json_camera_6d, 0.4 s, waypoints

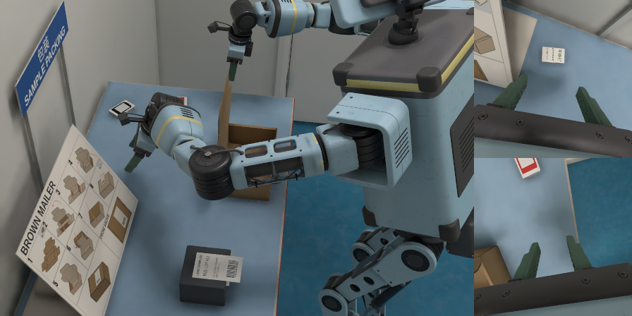R -14 -267 2174, -16 70 70, 11 -69 71, 45. L -288 -6 1932, -51 59 63, 3 -72 70, 82. Base. Camera 1435, 3 -72 -69
{"right": {"position": [-0.014, -0.267, 2.174], "rotation": [-0.981, -0.192, -0.034, 0.110, -0.691, 0.714], "gripper": 0.045}, "left": {"position": [-0.288, -0.006, 1.932], "rotation": [-0.857, -0.377, -0.351, 0.030, -0.716, 0.697], "gripper": 0.082}, "base": [0.000, 0.000, 0.000]}

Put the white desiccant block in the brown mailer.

{"right": {"position": [-0.015, -0.268, 2.173], "rotation": [-0.981, -0.193, -0.036, 0.110, -0.691, 0.714], "gripper": 0.045}, "left": {"position": [-0.363, -0.007, 1.947], "rotation": [-0.849, -0.373, -0.375, -0.013, -0.693, 0.721], "gripper": 0.082}, "base": [0.000, 0.000, 0.000]}
